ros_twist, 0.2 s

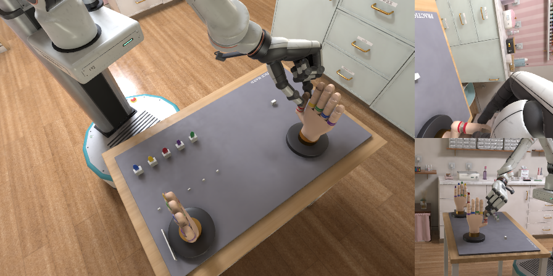R 800 218 881, 66 -12 -74, 20 98 3, 4, tips 21 48 176, 22 82 178, 10 64 89, -15 61 80, -31 59 72. Base. Camera 885 -257 1373, -38 37 -85, 79 61 -8

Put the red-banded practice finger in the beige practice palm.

twist: {linear: {x: -0.001, y: -0.001, z: -0.012}, angular: {x: 0.00, y: 0.00, z: 0.00}}
gripper: {position: 0.000}
thumb: {thumb_x: -0.008, thumb_y: -0.064, thumb_z: 0.024}
index: {index_x: -0.013, index_y: 0.069, index_z: 0.027}
middle: {middle_x: 0.000, middle_y: 0.000, middle_z: 0.000}
ring: {ring_x: 0.000, ring_y: 0.000, ring_z: 0.000}
little: {little_x: 0.000, little_y: 0.000, little_z: 0.000}
cmd_vel: {linear: {x: 0.000, y: 0.000}, angular: {z: 0.00}}
